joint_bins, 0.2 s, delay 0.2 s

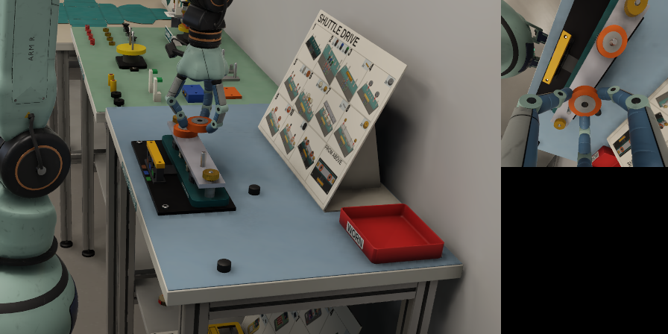R joints -21 -15 120 -3 64 22, 284 104 120, -1 1 -100, 100 -1 -1, 43, tips 0 -29 146, 26 15 146, -26 16 146. Torso joints 147. Base. Camera -56 -1230 639, 29 87 -40, 96 -29 8

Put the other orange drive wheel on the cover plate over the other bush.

138 128 133 130 123 117 52 128 128 128 128 128 128 128 128 128 128 128 128 128
